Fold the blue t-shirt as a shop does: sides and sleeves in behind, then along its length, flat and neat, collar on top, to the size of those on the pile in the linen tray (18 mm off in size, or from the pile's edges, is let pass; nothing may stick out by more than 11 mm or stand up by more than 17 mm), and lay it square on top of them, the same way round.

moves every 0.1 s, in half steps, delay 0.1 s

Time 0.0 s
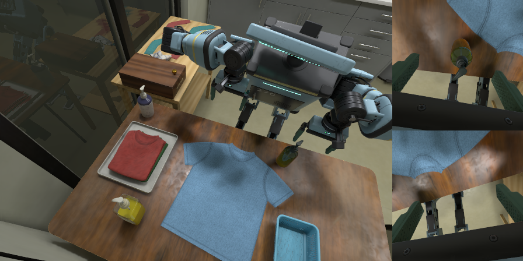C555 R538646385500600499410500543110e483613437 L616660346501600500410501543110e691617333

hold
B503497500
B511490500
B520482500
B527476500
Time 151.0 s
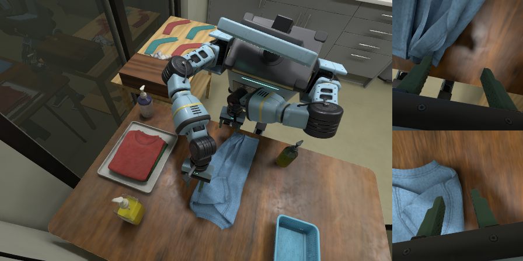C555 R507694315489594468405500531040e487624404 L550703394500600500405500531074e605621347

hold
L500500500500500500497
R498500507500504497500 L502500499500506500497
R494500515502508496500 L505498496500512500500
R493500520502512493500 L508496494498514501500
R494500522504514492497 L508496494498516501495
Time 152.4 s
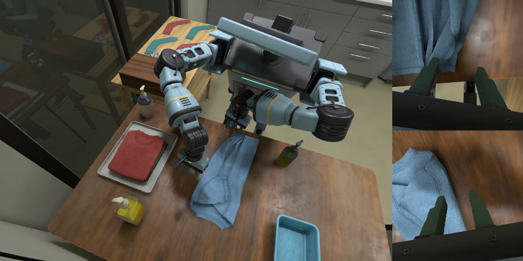C555 R504694328498597477418512556034e479622411 L556701390498600500422499563055e612620344

R506502538508520487500 L517498493498528501500
R507502537508520487500 L518498491500530503496
R511504539508522487500e482492523 L520500490501530502500
R513504540506522485496e484490522 L520500490500530500495
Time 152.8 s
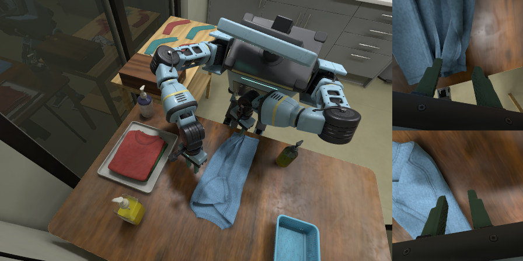C555 R506695336504598482428516568031e474622416 L560701389497600499438498578046e617621342

R514504542508522484500e482494523 L520500490498530501500
R515504544509524486500e481498524 L520500490498530501500
R519502543509524486500 L519502489498530501500
R521504545506524485497 L520504490498530501495
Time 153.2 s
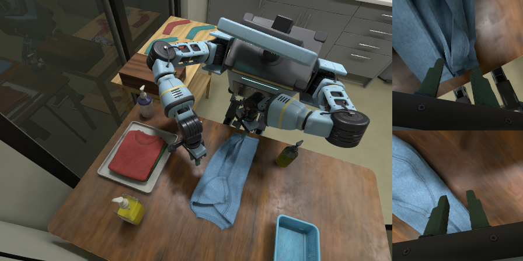C555 R509696346513598486444519581027e470620421 L564701386496600500458498591041e622621340

R522506546508524484500 L523506491498530501500
R526504545508522484500 L522510493498528501500
R533506548508524484500 L522514493498528501500
R537506547506524485497e488494524 L522516493500528500496e520508493
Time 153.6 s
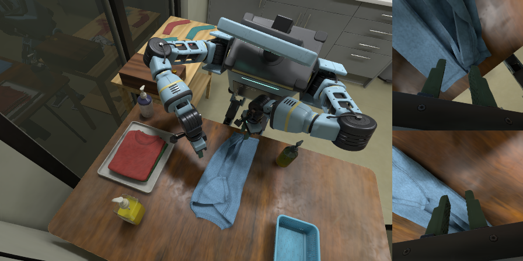C555 R514697356522597489462519590024e466620427 L569702384495600500480499598036e628623338

R540506547508524487500e491492519 L521516495500528500500e521506495
R546506548509522486500e489504518 L521518495498526501500e520506493
R549508549508522484500 L521520495498524501500
R552510546506522485500 L519520496498524501496
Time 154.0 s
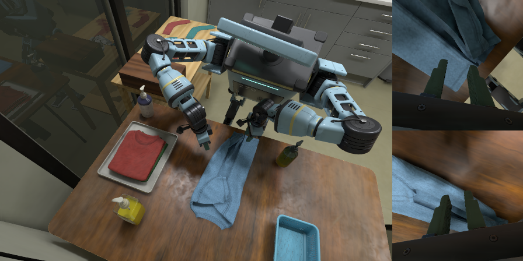C555 R523698366530595489481517597021e463620432 L574706383494600501501499600032e632625336

R553512545506522485500e488514511 L519520496500522500500
R552510544508522487496e487520510 L519520496500520500500
R553512541508522487500 L518518497500518503500
R551512539508520487495 L516518498498518501500
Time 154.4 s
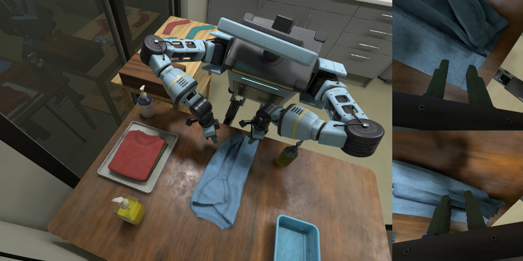C555 R534701376539591488500513599021e461623434 L578711382494600502518500598028e636628335

R550512538506520488500 L513516498500516500500
R548514534506520488500 L512514499500514500497
R546514528506518488500 L509508498500508500500
R542514526506516488500
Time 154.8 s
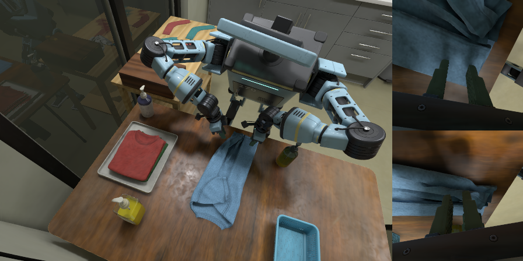C555 R545704385545588486516507598016e462623432 L581714382493600502530500595024e639630334

R539514526504516489500 L500500500
R537514523503516490500
R534516519504512492500
R532518516504508495500
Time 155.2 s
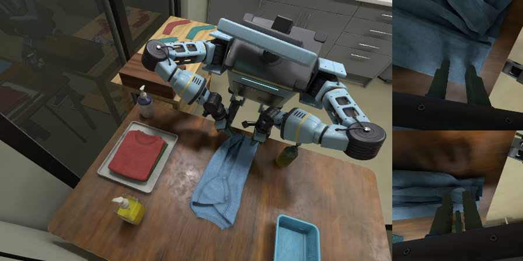C555 R554707390550585483528502596016e464625429 L581714382494600502531500595025e639631334

R528522511
R526526511
R516518505
R506506501
